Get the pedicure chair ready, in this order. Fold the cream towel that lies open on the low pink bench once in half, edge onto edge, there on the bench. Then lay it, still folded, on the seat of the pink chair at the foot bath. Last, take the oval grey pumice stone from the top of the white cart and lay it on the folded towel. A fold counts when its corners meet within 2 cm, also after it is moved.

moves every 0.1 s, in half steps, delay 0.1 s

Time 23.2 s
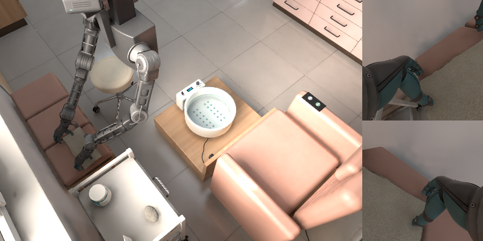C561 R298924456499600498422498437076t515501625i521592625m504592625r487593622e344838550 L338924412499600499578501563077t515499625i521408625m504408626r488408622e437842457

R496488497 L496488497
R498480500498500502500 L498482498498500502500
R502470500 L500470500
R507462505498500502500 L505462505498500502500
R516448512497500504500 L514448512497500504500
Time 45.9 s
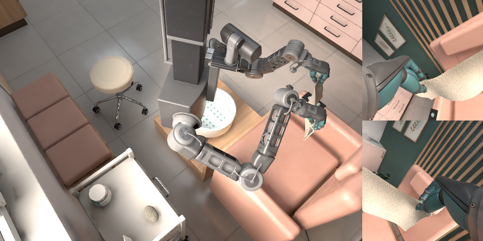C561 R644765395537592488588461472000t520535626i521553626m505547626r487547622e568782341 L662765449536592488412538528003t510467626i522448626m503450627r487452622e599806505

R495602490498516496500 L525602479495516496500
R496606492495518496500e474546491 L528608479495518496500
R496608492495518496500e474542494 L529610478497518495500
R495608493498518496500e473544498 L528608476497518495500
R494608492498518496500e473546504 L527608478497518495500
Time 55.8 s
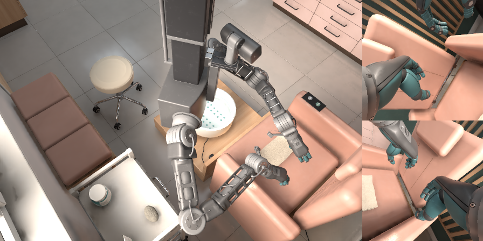C561 R611821357513599500597488478040t515519624i521574625m504575625r487575622e514788302 L645821386542590506462512592041t515481624i521426625m504426626r487425622e600805493

R511564577500520506500 L526564587496490515500e482516579
R511564577500520506500 L524564586496490515500
R509562576502522504500e560558562 L524564586497492516500
R511562577503522505500e557554566 L526564587497492516500
R511562577503522505500e551552572 L527564586497490513500
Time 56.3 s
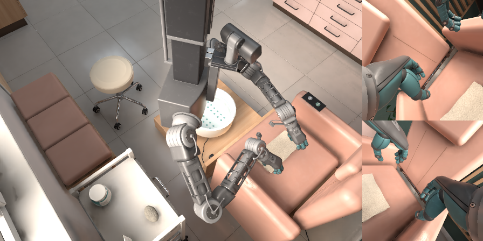C561 R613838377508600500591493459040t515519624i521574625m504575625r487575622e531805318 L651838409529596505453509588041t515481624i521426625m504426626r487425622e595809514

R511564577500520506500e546548578 L527564586497490513500
R509564576500520506500e539544580 L526564587496492515500
R509564576502522504500e535540582 L526562587496492515500
R511564577502522504500 L526564587496490515500
R512564576503522505500 L526564587496490515500
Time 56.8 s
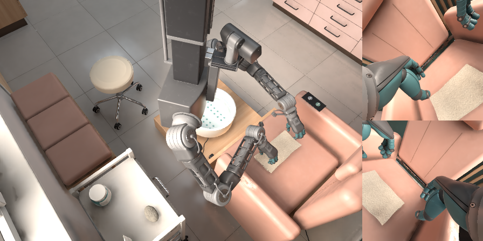C561 R616856398502600501581499442040t515519624i521574625m504575625r487575622e542816340 L658856432516599504445506584041t515481624i521426625m504426626r487425622e588808528

R510562574503520505500 L526564587496490515500
R510562572502520504500 L524566583497492513500
R508564567502518504500e518514584 L522566576497492513500
R507566556502516504500e513510571 L517566564497494510500
R503566539500512503500e505508556 L514566546498496506500
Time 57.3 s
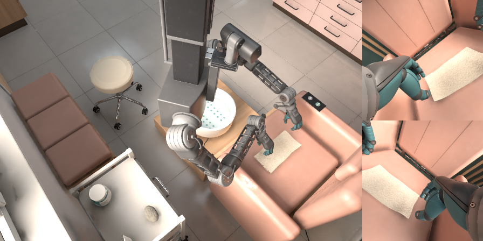C561 R619873417497600503569504428040t515519624i521574625m504575625r487575622e546822363 L664873454502600501438501579041t515481624i521426625m504426626r487425622e585807534

R501564524 L506564526499496504500
R499558510500502500500 L501558511
R499544502 L497546503
R500530500 L500530500
R502516501501500498500 L500516500
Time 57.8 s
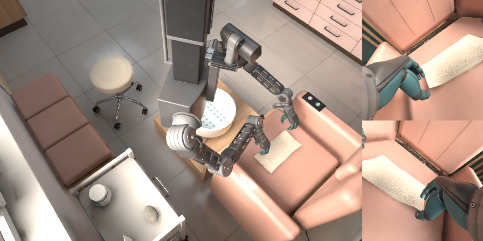C561 R619887422496600503566505425040t515519624i521574625m504575625r487575622e546823369 L665887459500600500437500578041t515481624i521426625m504426626r487425622e584810531

hold
hold
hold
R498508499 L496508499
R497520500 L490516497
R494534500 L483528496
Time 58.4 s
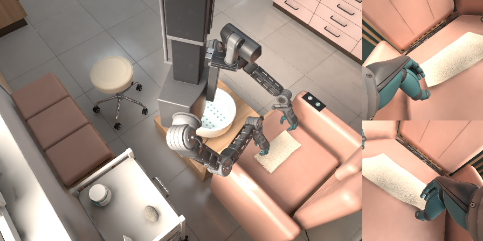C561 R619890422497600504566505425040t515519624i521574625m504575625r487575622e545824370 L664890459500600500437500578041t515481624i521426625m504426626r487425622e583812530

R492542501 L480534496
R493538502e502500507 L483532499
R495528503e507496504 L489526501
R496516505e509494502 L493518505
R494512508e507494504 L494514508
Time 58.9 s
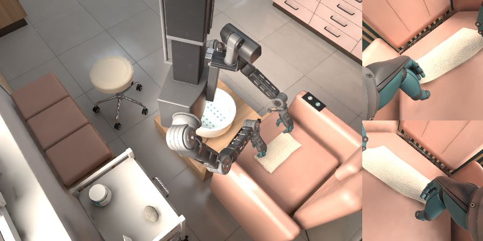C561 R617899422497600504566505425040t515519624i521574625m504575625r487575622e545824372 L660898459500600500437500578041t515481624i521426625m504426626r487425622e581814529

R492510509e507494504 L492514509
R494508510e507496504 L492512509
R494508508e509496502 L495510509
R495508506e506496502 L495512509
R495508506e503496505 L495514506
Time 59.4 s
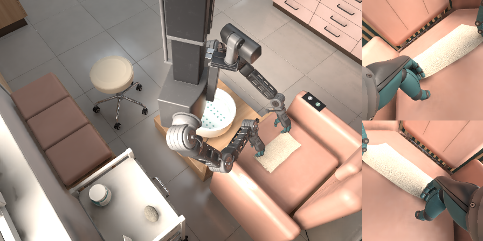C561 R615902424497600504566505425040t515519624i521574625m504575625r487575622e547823373 L659901461500600500437500578041t515481624i521426625m504426626r487425622e580815530

R495508506 L493514505
R497510503 L496512505
R499510502 L499510502
R499506502 L500506500
hold
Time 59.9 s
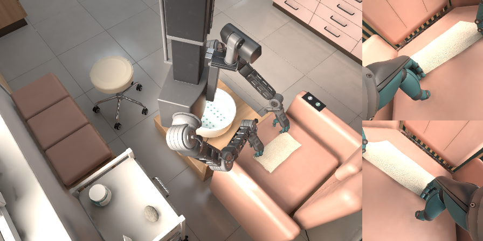C561 R615904425497600504565505425040t515519624i521574625m504575625r487575622e547823375 L658904462500600500437500578041t515481624i521426625m504426626r487425622e579815529

hold
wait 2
R500494500 L500494500
R500486500 L500486500
R501474498 L503472497
R505462494 L505462494
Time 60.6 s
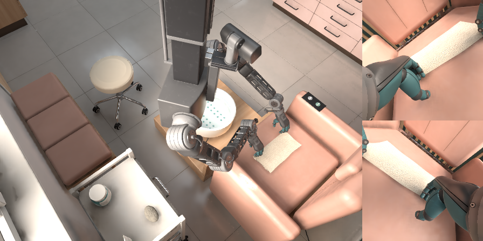C561 R614903426497600504566505425040t515519624i521574625m504575625r487575622e547823374 L657903462500600500437500578041t515481624i521426625m504426626r487425622e579815530

R513452485 L514450483
R518446479 L521448476
R517456480 L521456476
R512470486 L514468483
R504486493 L505484494
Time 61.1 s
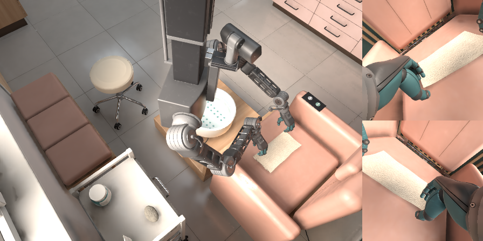C561 R617891422497600504566505425040t515519624i521574625m504575625r487575622e548821368 L661891458500600500437500578041t515481624i521426625m504426626r487425622e582812531

hold
R500500500 L500500500
hold
R502502501 L500502500
R499510502e504498501 L500510500
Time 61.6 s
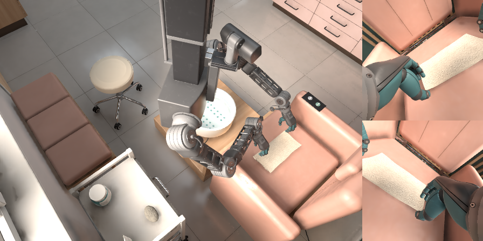C561 R618889421497600504566505425040t515519624i521574625m504575625r487575622e549821367 L662889457500600500437500577041t515481624i521426625m504426626r487425622e582812531

R497522500 L497522500
R496536499 L497536500
R493546499 L496546502
R493542502 L495544503
R495532503 L493534505
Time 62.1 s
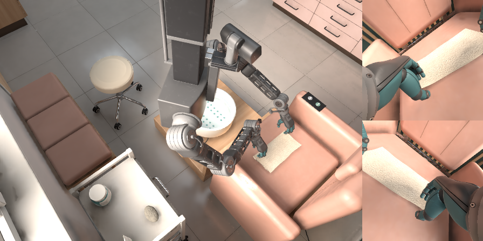C561 R617898421496600504565505425040t515519624i521574625m504575625r487575622e548822369 L661899457500600500437500578041t515481624i521426625m504426626r487425622e582815527

R498524506 L496524505
R496520505 L498520506
R496518505 L496518505
R497516503 L496516502e504498495
R500512503 L497514500e504498495
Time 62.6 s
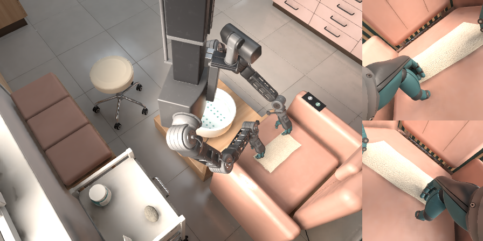C561 R616904422497600504566505425040t515519624i521574625m504575625r487575622e547823373 L660904458500600500437500578041t515481624i521426625m504426626r487425622e581816526

R499510502 L500508503
R499506502 L499508502
hold
Li499498501
Ri501500501m501500501
Lm499498500
hold
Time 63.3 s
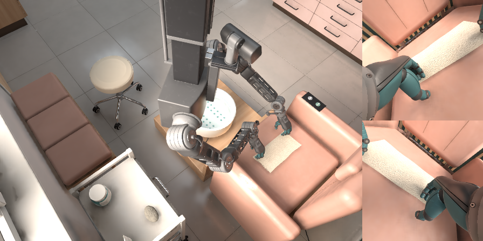C561 R616905422497600504565505424040t515519624i521574626m504574625r487575622e547823374 L660905458500600499437501578040t515481624i521427625m504426625r487425622e581816525

Ri501501500 Li500497500
hold
Ri500501500 Li500497500m500499501
R497498500 L497500503m500499501
R497490500 L497492503i500497501
R500476497i500501500 L500476500
R504458495e509492477 L503458497
R509438492i500500499e514486468 L509436492i500501500m500501500
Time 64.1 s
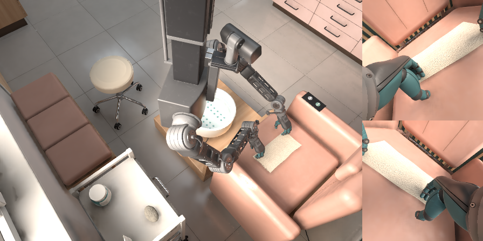C561 R616901422497600504566505425041t515519624i521575626m505575626r487575622e547822370 L660901458500600500437500578043t515481624i521423626m504425626r487425622e581814528

R512424486i500499500m499500499 L513424488i500502500
R512418479500498500500 L512416476501502498500
R509416468500496500500 L506414465
R503420453498490499500 L496418449502504494500
R498426441497484497500e498476419 L487424434503506490500
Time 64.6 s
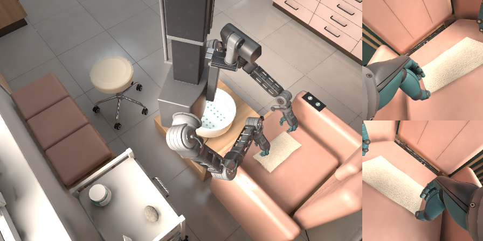C561 R618882418497600504567505426041t515519624i521574626m504575625r487575622e549819361 L662883454501600500437500578041t515481624i521425626m504426626r487425622e584810532

R492432433498482496500e493470410 L479430422503508487500
R488432427498480496500 L476434417503510487500
R488434427498478496500 L477432415503510487500
R490434426497478495500 L478432418504508485500
R491434427497480495500 L476432417504508485500
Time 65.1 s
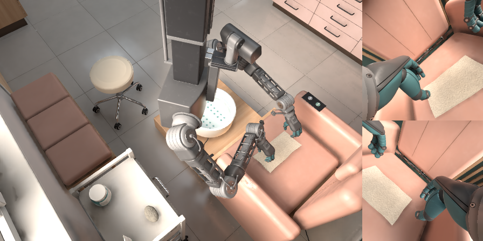C561 R616861398502600502580500440041t515519624i521574626m504575625r487575622e544810333 L657862432514599503444505583041t515481624i521425626m504426626r487425622e588810525

R491434427498480496500e465452418 L476434417504510485500
R490434426498478496500e461446420 L476434417503510487500
R490432426498478496500e454444424 L476434417503510487500
R488434427498480496500e447444429 L476432417504508485500
R488434427498480496500 L476432417504508485500
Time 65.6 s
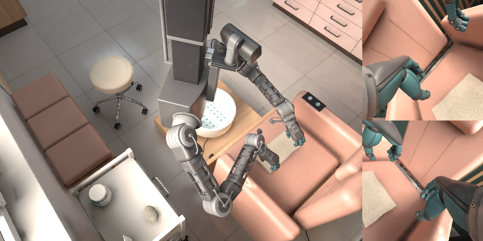C561 R614843378507600500590494457041t515519624i521574626m504575625r487575622e532796313 L651843410527596505452509587041t515481624i521425626m504426626r487425622e594810510

R491434427498478496500 L478434418504510485500
R492434425497478495500 L478434418504510485500
R490434426498480493500 L478434418504508485500
R490434426500480494500 L475434418504508485500
R490434426498478496500 L475434418503510487500e521466426
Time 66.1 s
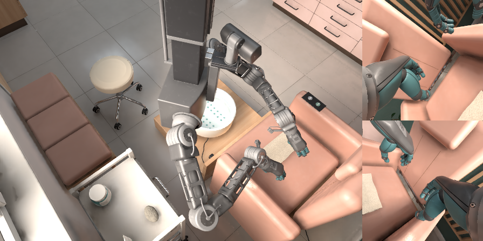C561 R611825359512599499596488476041t515519624i521574626m504575625r487575622e514780299 L645825388540591507460511591041t515481624i521425626m504426626r487425622e599806491

R491434427498478496500 L478434418503510487500
R491432427500478494500 L478432418503508484500
R490434426500480494500 L475434418504508485500
R490436428498480496500 L478436421503508487500
R492442435498482496500 L481442429503508487500
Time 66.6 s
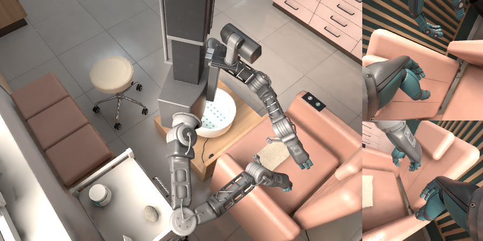C561 R608807339517599500598483495041t515519624i521574626m504575625r487575622e495764295 L639807366552585506469512594041t515481624i521425626m504426626r487425622e602795470

R495456454498486496500 L486456449503506490500e506452455
R495474469500490497500 L489472467501504493500e512454476
R499488486 L496486486e509472492
hold
L500500500
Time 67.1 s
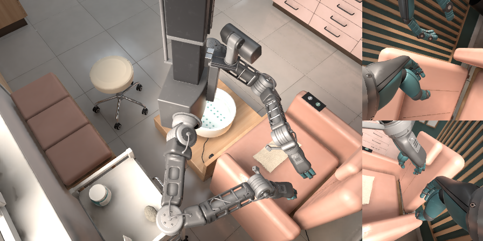C561 R607798330520598501598480505041t515519624i521574626m504575625r487575622e489760295 L637799356558581506474512596041t515481624i521425626m504426626r487425622e603787463

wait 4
R499502502
hold
hold
hold
R501508511500504500500 L502510513500500503500
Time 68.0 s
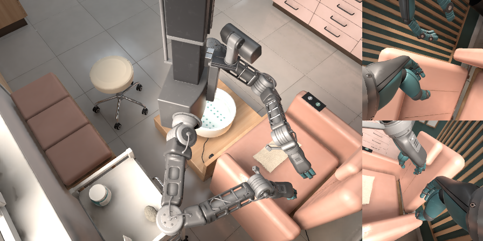C561 R607799330520598501598480505041t515519624i521574626m504575625r487575622e489760295 L637799356558581505474512596041t515481624i521425626m504426626r487425622e604787464

R502520525500508503500 L508522528499498504500
R504538548502512504500 L514538551498494509500
R507552566502516504500 L519552571497492513500
R508562575502520504500 L520562585496492515500
R508566580500522506500e574552508 L522566589496492515500
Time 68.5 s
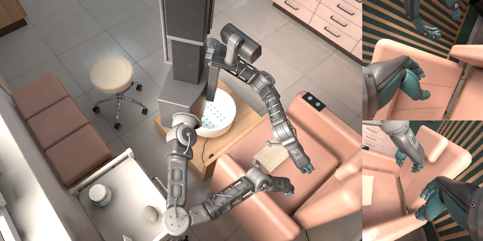C561 R608808341517599501598483495041t515519624i521574626m504575625r487575622e499768295 L639808368551586506469512594041t515481624i521425626m504426626r487425622e604795478

R508566580500522506500e584552516 L522566589496490515500
R509564579502522504500e581562525 L523566588497490516500
R506564579503522505500e579568533 L523566588497490516500
R508566580502522507500e581568540 L522566589496490515500
R508566580500522506500e581566550 L522566589496492515500
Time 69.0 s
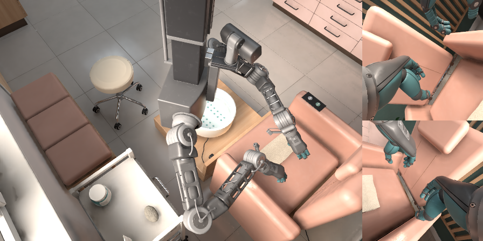C561 R610824360512599500596488476041t515519624i521574626m504575625r487575622e516781300 L644824389540591506460511591041t515481624i521425626m504426626r487425622e602803496

R508566580500522506500e574568558 L523566590497492516500
R506566579502522504500e569562564 L523566588497490516500
R507566579503522505500 L523566588496490515500
R508566577503522505500 L520566588496492515500
R508566580500522506500 L522566589496492515500
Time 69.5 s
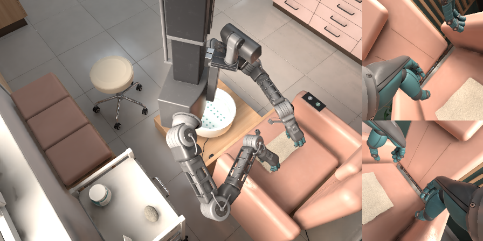C561 R612843383506600501589495454040t515519624i521574626m504575625r487575622e538801319 L650844415525597505451508587041t515481624i521425626m504426626r487425622e594807520

R508566580500522506500 L522566589496490515500e476492559
R507564579503522505500 L523566590496490515500
R508566577503522505500e533540588 L522566589496490515500
R508566577502522504500e530536591 L522568589497490516500
R508566577502522504500e525532594 L523568588497492516500
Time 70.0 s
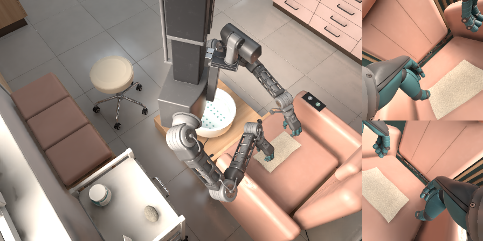C561 R614861404500600502578501437040t515519624i521574626m504575625r487575622e548813343 L656862439511599503443504582041t515481624i521425626m504426626r487425622e587805534

R506566576502522504500 L524566586497492513500
R505566565502518504500 L517568572497492510500
R503570549502512504500 L510570556498494509500
R501574527502506501500 L504574532498496506500
R500574513 L500576513
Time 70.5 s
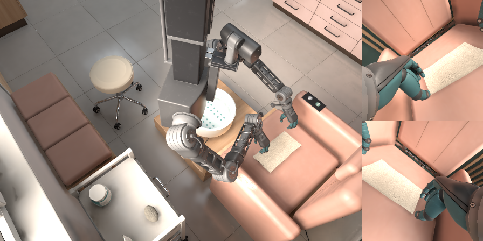C561 R615880422496600504566505425040t515519624i521574626m504575625r487575622e549820364 L660880458501600500437500578041t515481624i521425626m504426626r487425622e584806537

R496576505e492510525 L496578505
R496574502500500500500e495508525 L496574505
R497564503e493508523 L497566503
R499552502 L499554502
R499540502 L500540500
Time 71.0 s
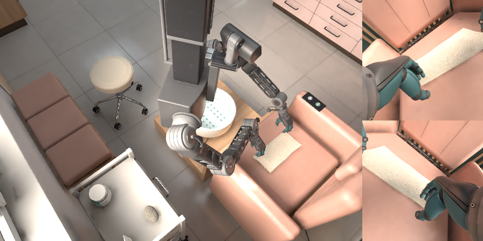C561 R615898423496600504566505425040t515519624i521574626m504575625r487575622e548822369 L659898459500600500437500578041t515481624i521425626m504426626r487425622e583811531

R500530500 L500528500
R500518500 L500518500
R502510501 L500512503
R496506505 L496508505i500500499
R492504509 L491506511i500500499
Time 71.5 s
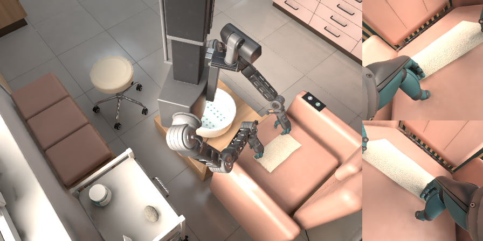C561 R615905423497600504566505425040t515519624i521574625m504574625r487575622e547823373 L660905459500600499437501578041t515481624i521426626m504426626r487425622e583813527

R486504517m501500501 L484504518
R479504522 L479504524m501500500
R476504525 L478504526i500501500
R479504522m500499500 L481504523
R484504515 L483504517m500500499
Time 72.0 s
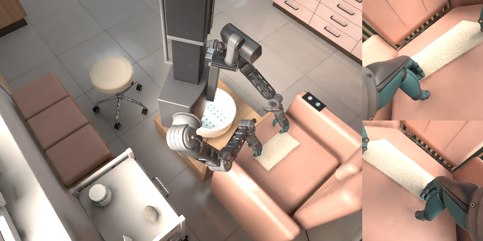C561 R612905427497600504566505425041t515519624i521575626m504575626r487575622e546824375 L657905463501600499437501578042t515481624i521425625m504425626r487425622e581813532

R488504511 L488504511i500502500
Ri499499499 L492504506
hold
Rm500499500 L496504505m500500501
hold
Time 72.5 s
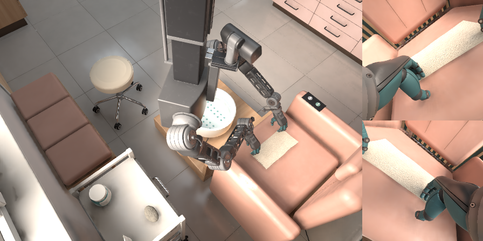C561 R610905429497600503566505425040t515519624i521574625m504574625r487575622e545824376 L655905465501600499437501578041t515481624i521425625m504425625r487425622e580812534

R496502502 L496502505i500502501
R496496502i500500501 L495498503
R496488502 L495490503
R498472499 L499474502i500502500
R503454497e511492475 L504454495
R509436489e516488469 L511434491i500499499
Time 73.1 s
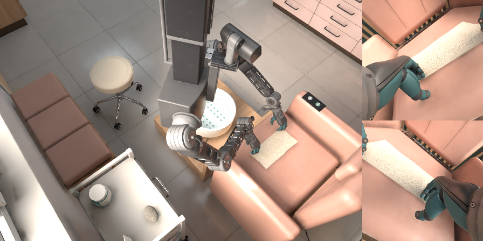C561 R609901429496600504566505425040t515519624i520574626m504574625r487575622e546824373 L654901466500600500437500578040t515481624i521427626m504425626r487425622e579810537

R513422485m500501500e515486463 L513420485
R512416476500498500500e513484456 L511414475501502498500
R510416467498496499500e511482447 L505414463
R504420449498490499500e506480431 L498418443502504494500
R500426435498484496500e497478416 L491426427503506490500
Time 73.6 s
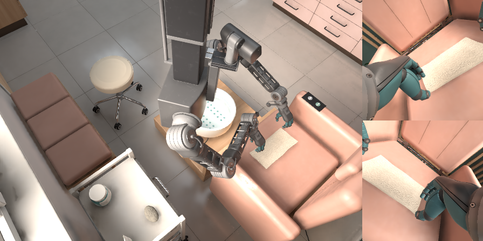C561 R612879423498600504568504427041t515519624i520574626m504575625r487575622e549819360 L657880459502600501438501578041t515481624i521426625m504425626r487425622e582805540

R497432424498482496500e491474406 L483432415503508487500
R493436421498480496500e485470406 L481434411503510487500
R495434422498478496500e481466408 L480434412504510485500
R495434422497478495500e477460410 L483432412504508485500
R495436422497480495500e472456413 L481434411503508487500
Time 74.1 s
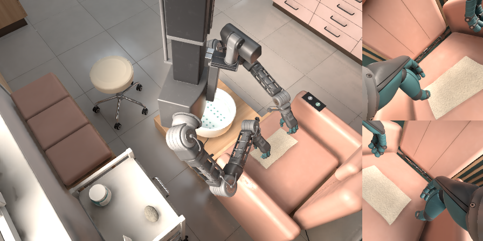C561 R611861403502600502580500440041t515519624i520574626m504575625r487575622e545811334 L653861437514599504444505583041t515481624i521426625m504425626r487425622e587807532

R495434422498480496500e466452416 L481434411503510487500
R495434422498478496500e459448418 L480434412504510485500
R495436422498478496500e454444422 L482434414504508485500
R496434421498480496500 L480434412504508485500
R496434421498480496500 L483434412504510485500e531490429
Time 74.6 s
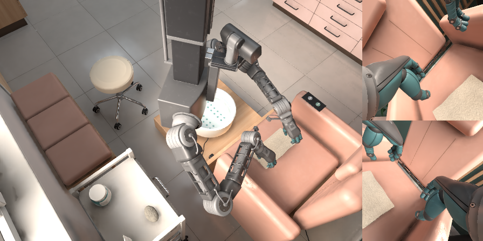C561 R610845384506600500589494456041t515519624i520574626m504575625r487575622e536799317 L648845416526596506451508587041t515481624i521426625m504425626r487425622e593808519

R495434422498480496500 L482434414503510487500e531484427
R495434422497478495500 L482434414503508487500e528482424
R493436421497478495500 L480436412504508485500
R495434420500480494500 L480434412504510485500
R496434421500480494500 L482434414504510485500
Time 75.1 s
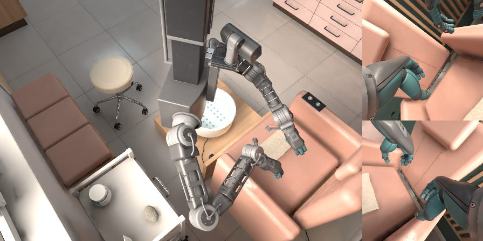C561 R609825361512599499596488476041t515519624i520574626m504575625r487575622e514779299 L643825390540591507461511591041t515481624i521426625m504425626r487425622e601803494

R495434422498478496500 L483434415503508484500
R495436422498478496500 L482434414503508487500
R496434421500480494500 L482434414503508487500
R497436424500480494500 L483436415503510487500
R496442431498482496500 L484442423503508487500
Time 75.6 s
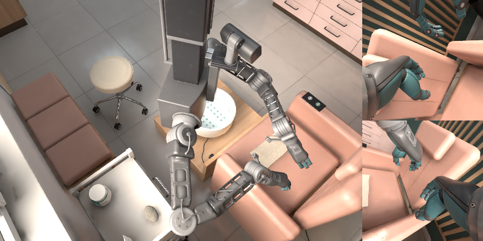C561 R608807340517599500598483496041t515519624i520574626m504575625r487575622e495764295 L639807367552585506469512594041t515481624i521426625m504425626r487425622e603793471

R496458449498486496500 L487458444503506490500e500460448
R499472467500490497500 L491472464501504493500e505464473
R499488486 L497486485e506476490
hold
hold
